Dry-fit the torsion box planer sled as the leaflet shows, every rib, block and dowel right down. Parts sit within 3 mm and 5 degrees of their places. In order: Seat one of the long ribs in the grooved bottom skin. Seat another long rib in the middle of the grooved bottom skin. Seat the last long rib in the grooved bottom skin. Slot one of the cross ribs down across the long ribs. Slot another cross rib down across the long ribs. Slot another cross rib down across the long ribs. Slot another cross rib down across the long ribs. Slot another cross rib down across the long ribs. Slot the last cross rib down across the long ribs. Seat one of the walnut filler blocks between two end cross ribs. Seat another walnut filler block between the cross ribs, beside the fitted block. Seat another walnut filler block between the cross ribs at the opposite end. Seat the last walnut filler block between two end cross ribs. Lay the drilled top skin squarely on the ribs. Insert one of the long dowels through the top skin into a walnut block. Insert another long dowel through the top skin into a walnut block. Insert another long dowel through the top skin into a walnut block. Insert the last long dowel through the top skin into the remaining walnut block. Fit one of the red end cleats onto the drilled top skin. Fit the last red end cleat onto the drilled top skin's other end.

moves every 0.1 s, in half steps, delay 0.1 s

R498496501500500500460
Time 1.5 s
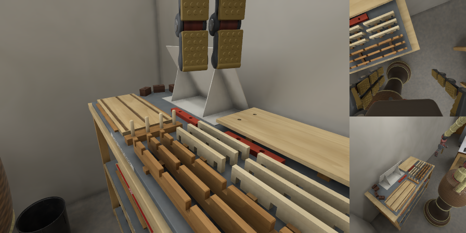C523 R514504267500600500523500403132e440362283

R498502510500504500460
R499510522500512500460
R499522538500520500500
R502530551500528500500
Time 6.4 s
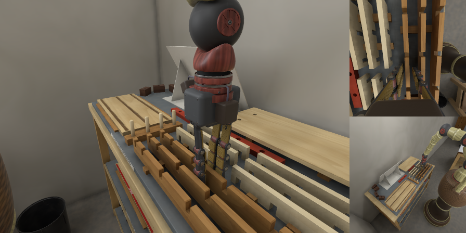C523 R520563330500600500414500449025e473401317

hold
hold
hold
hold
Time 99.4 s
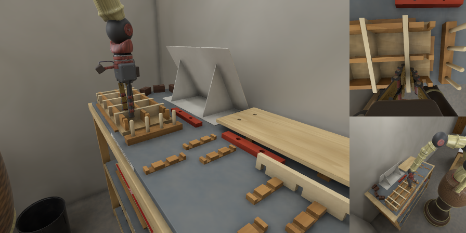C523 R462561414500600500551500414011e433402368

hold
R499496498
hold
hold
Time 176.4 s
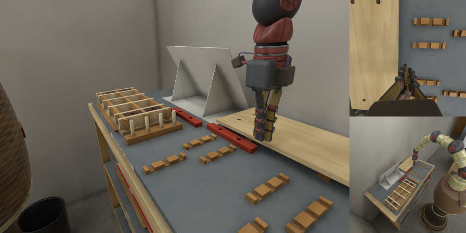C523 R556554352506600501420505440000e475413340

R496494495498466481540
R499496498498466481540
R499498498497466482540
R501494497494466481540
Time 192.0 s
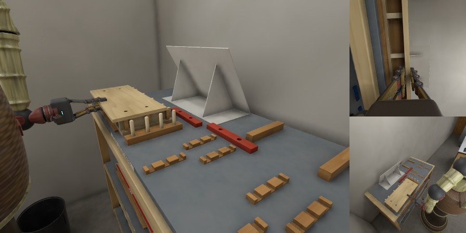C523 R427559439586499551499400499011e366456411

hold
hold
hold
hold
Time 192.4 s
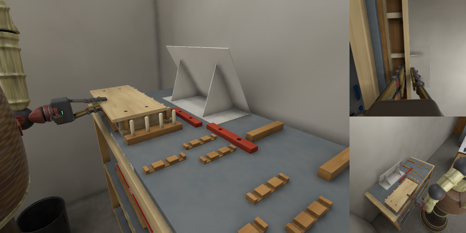C523 R428560439586500551500400500020e367456411

R492496492
R484496487
R478496483
R478496483
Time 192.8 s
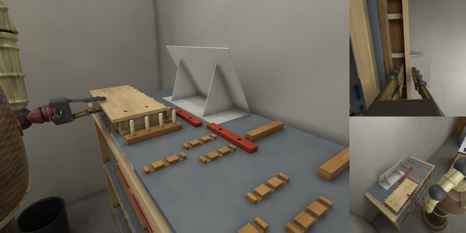C523 R426560438586500551501400500024e365456411

R484496487
R492496492
hold
hold
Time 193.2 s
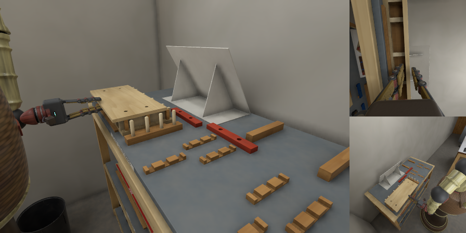C523 R422559436586500551501400500024e361456410

hold
hold
R501496497
R502496495
hold
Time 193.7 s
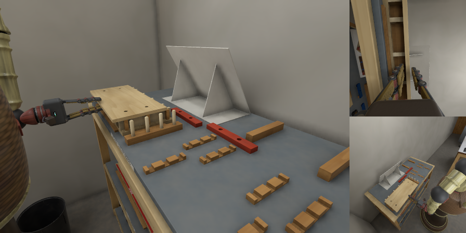C523 R423559436586500551501400500024e361456410

hold
hold
hold
R497496497499500503476
hold
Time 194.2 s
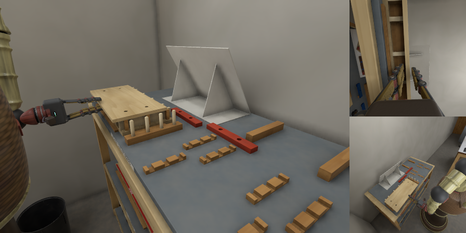C523 R423559435586501551501400500024e361456410

R498496496500500500500
hold
R501498497
hold
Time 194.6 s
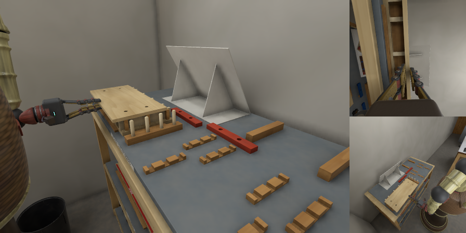C523 R422559435586501551501400500012e360455410

hold
hold
R502498499
R507498501
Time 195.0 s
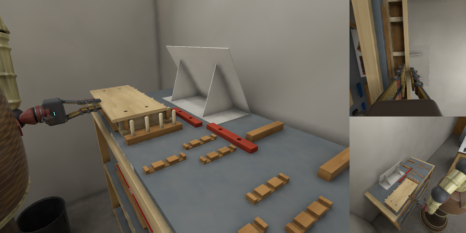C523 R422559435586501551501400500012e360455410

R512498503
R515498504
R515498504
R515498504
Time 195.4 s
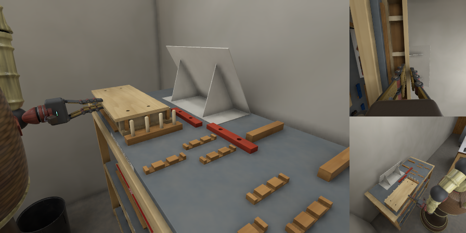C523 R424559436586501551501400500011e363455410

R515498504
R514498503
R514498503
hold
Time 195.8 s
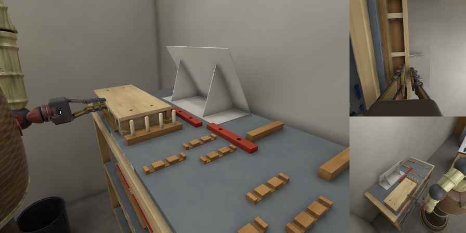C523 R427559437586501551501400500011e366455411

hold
hold
R499496498500500500500
hold
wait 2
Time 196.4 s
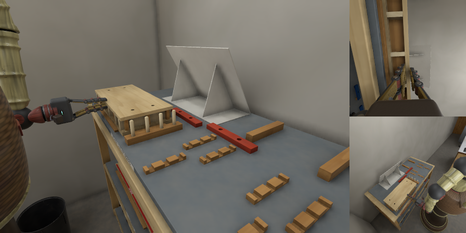C523 R428559438586501551501400500011e367455411

R501496497500500500516
hold
hold
hold
hold
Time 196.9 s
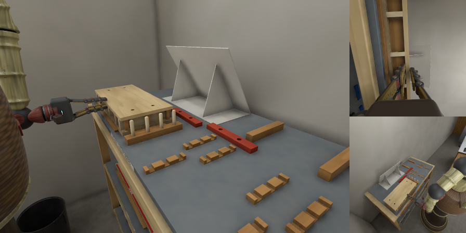C523 R428559438586501551501400500017e367455411

hold
R498498496
R490498491
R480498485
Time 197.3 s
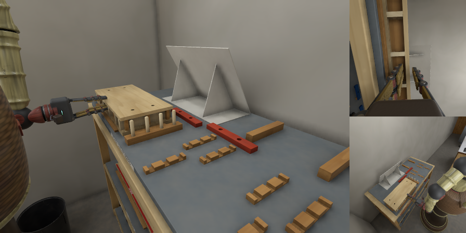C523 R428559438586501551501400500028e367455411

R477498482
R479496483
R486496488
hold
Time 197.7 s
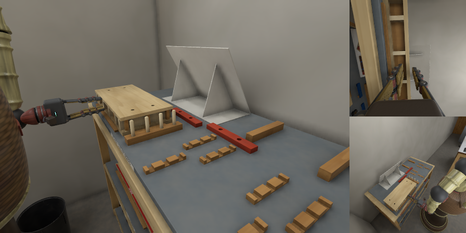C523 R423559435586501551501400500028e362455410

hold
hold
R499474498
R499448498
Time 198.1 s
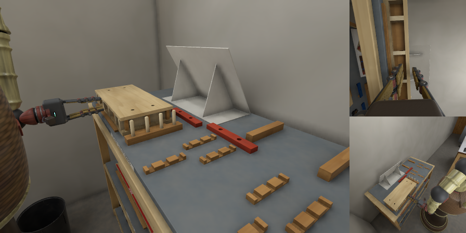C523 R423559435586501551501400500028e361455410

R503418497502500504500
R512408493501500508500
R528430488504498520500
R542466482509496531500
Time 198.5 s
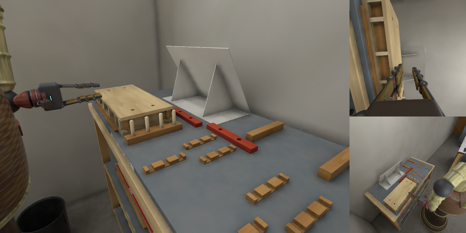C523 R424543434585505552506400500028e362439409

R551490478509496535500
R551498478508496538500
R550500479508496538500
R549500477506498539500
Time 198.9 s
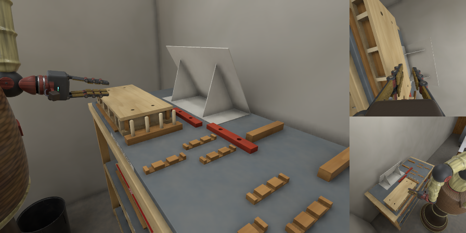C523 R435542430580524556532406495028e377423404

R548498475504500540500
R548498475504502540500
R550498474504502540500
R551498476501502539500
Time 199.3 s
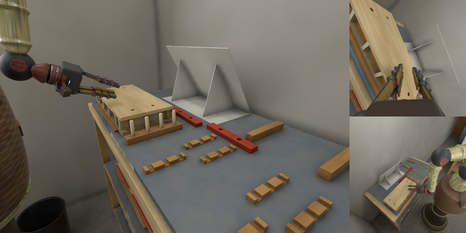C523 R445542426570543557557419491028e397410396

R550498474500504539500
R550498474498506540500
R550496474497508538500
R550496474494510537500
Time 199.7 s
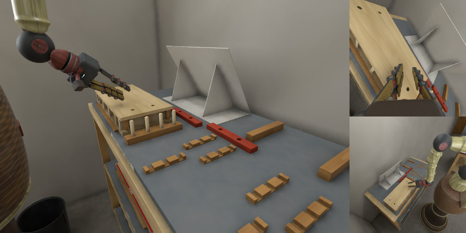C523 R456542421557562555578438489028e413397383

R548498475493516535500
R547496478495522533500
R544498481495526528500
R542498482494528527500
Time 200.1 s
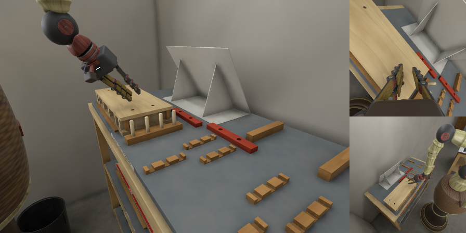C523 R466542416546576546589458480028e422387373

R540498481494528527500
R541496480494530527500
R541498478494530527500
R541498480493530525500
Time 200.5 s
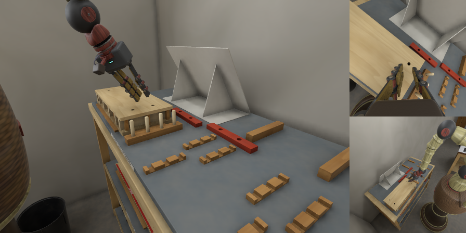C523 R475542412539586533589474463028e425383370

R541498480491530525500
R542498482493530525500
R542498482493530525500
R541498478492530523500
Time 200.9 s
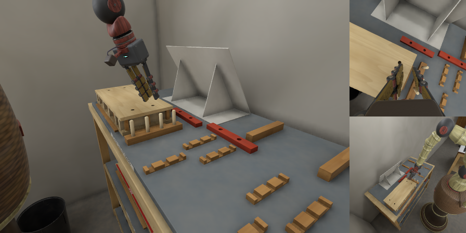C523 R483543408528594521583488445028e430382368

R543496479492530523500
R542498476490530522500
R543498479490530522500
R541498480490530522500
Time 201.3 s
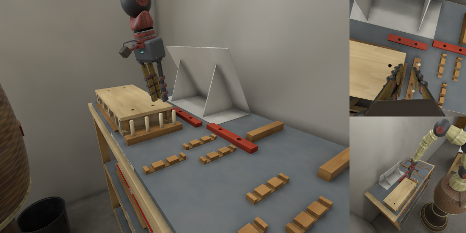C523 R492543404515598510570497429028e437383368

R540500481489530520500
R534504483490528517500
R525514487492520512500
R514520492497512508500
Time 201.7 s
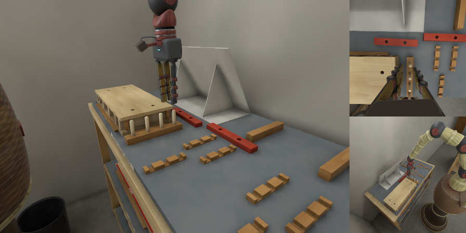C523 R500544401502600502554500416028e446388368

R503514497
R499502498
R497496499499500498500
hold
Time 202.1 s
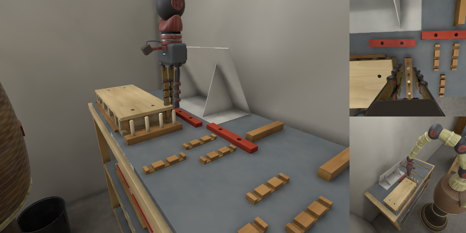C523 R502547400499600501551501414028e449392369

hold
hold
hold
hold
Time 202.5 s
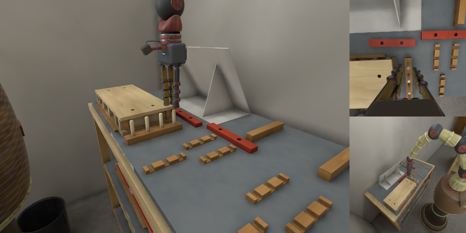C523 R502547400499600500551500414028e449392369

R498496501
hold
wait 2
R498514496
R498532494
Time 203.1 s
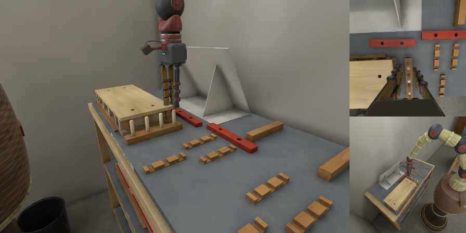C523 R502546401499600500551500414028e449392369

R498538494
R498530496
R498516496
R497504497
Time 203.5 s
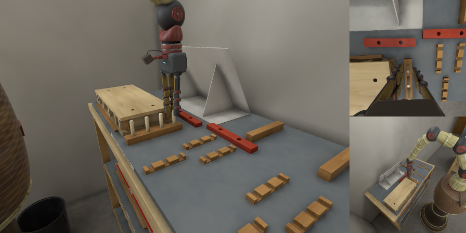C523 R502554400499600500551500414028e452397370

hold
R497496499500500500472
hold
hold
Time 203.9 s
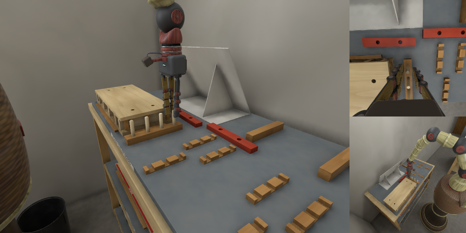C523 R502555400499600500551500414028e452398370

hold
hold
hold
hold
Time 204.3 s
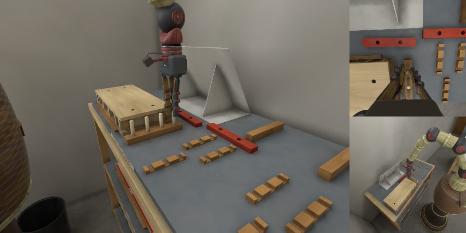C523 R502555400499600500551500414012e452398371

hold
hold
hold
hold
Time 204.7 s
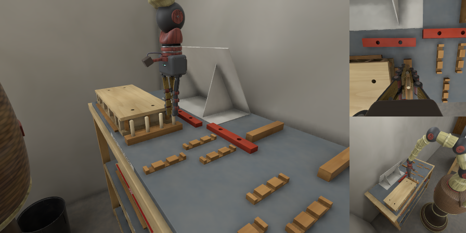C523 R502555400499600500551500414009e452398370

hold
R497480499
R497460499
R495436498
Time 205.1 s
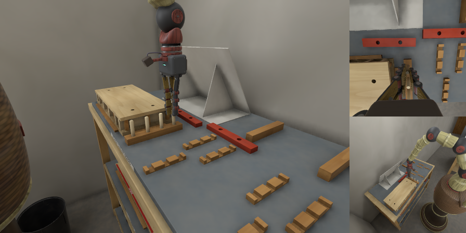C523 R502554400499600500551500414009e452397370

R489420500
R472412506
R449418513
R422442521
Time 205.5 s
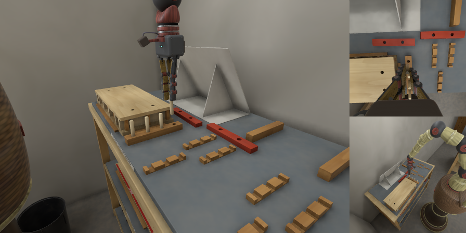C523 R499539400500600501551501414009e444386367

R404470524
R396490525
R397498525
R407504521
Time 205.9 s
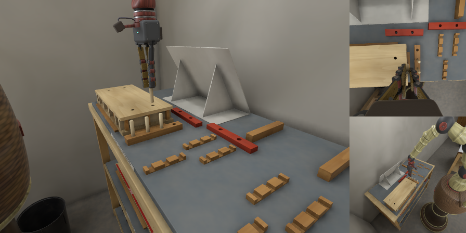C523 R481531405500600500551500414009e432377368

R420512517
R449524509
R479528502
R497520499
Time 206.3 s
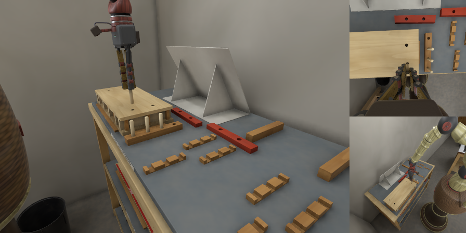C523 R465534409500600500551500414009e425375372

R501506497
hold
hold
hold
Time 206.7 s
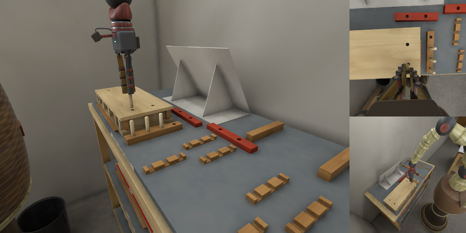C523 R465537409499600500551500414009e426377373

hold
R501498497
hold
hold
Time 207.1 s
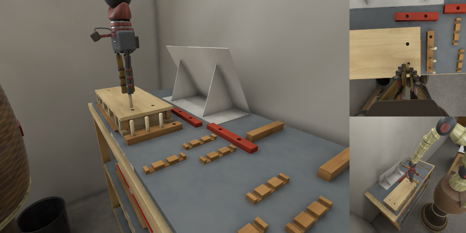C523 R464537409499600500551500414009e426377373

R500496496
hold
hold
R503502497
R505506496
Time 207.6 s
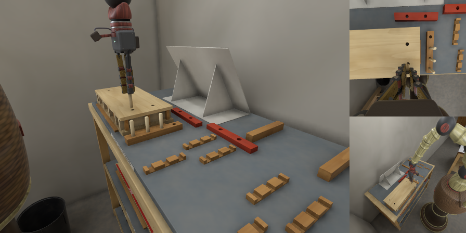C523 R464537409499600500551500414009e426377373

R505508496
R502508495
R500510496
R498512496
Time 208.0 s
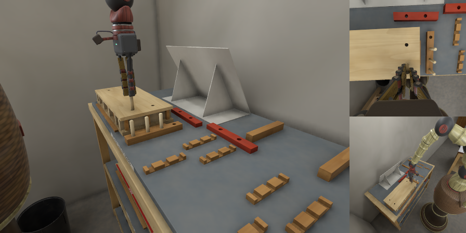C523 R465539409499600500551500414009e428379374

R498514496
R498514496
R501516497
R501518497
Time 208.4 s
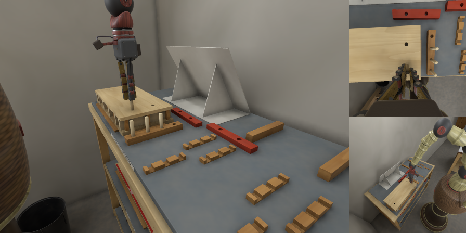C523 R465543409499600500551500414009e429381375

R498520496
R498520496
R498518496
R498518496
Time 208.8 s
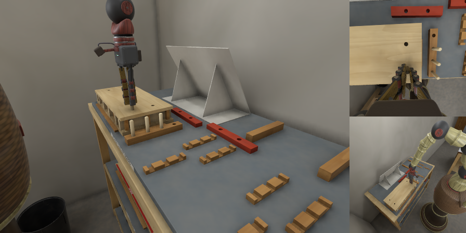C523 R465548409499600500551500414009e431384377

R498518496
R500516496
R501508497
hold
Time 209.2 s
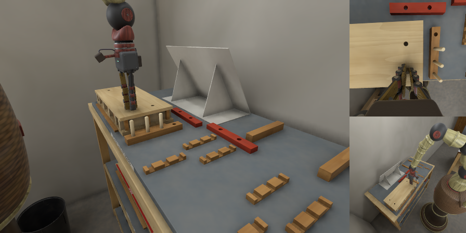C523 R465552409499600500551500414009e433387378

hold
hold
R499498498501500502519
hold
hold
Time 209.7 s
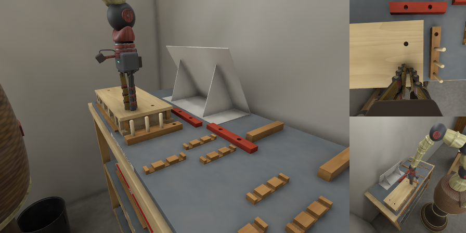C523 R465552409499600500551501414009e433388378

hold
hold
hold
R500498496
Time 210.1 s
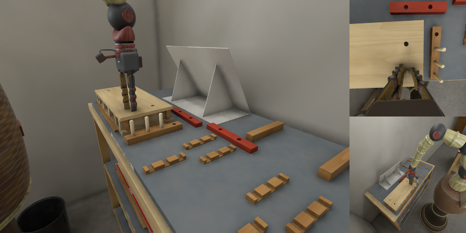C523 R465552409499600500551501414027e433388379

hold
hold
hold
R500478496
R504460494
